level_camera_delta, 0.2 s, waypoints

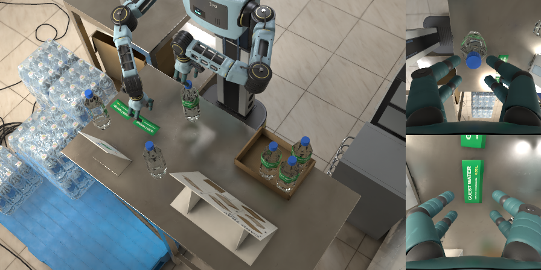R -357 1718 1036, 0 100 0, 58 0 82, 56, tips 18 -36 131, 19 36 131, -19 36 131, -19 -36 131. L -139 1528 1083, 1 100 0, -60 0 -80, 37, tips 19 27 131, 19 -27 131, -19 -27 131, -19 27 131. Base. Camera 1840, -4 88 47, 100 5 0

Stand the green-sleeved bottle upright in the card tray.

R500500500500500500501t500500500i500500500m500500500r500500500 L497535502500500500491t500494498i500509498m500509498r500490498 B500500500
